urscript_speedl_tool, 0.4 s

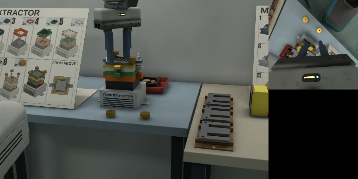R -43 184 890, 0 100 0, -86 0 -51, 36. Base. Camera 1141, 0 30 96, 100 1 0

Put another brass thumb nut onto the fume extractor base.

speedl(in_tool([0.016, 0.059, 0.067, 0.00, -0.01, -1.97]), a=5)
rq_move(171)
set_base([0.000, 0.000, 0.000])
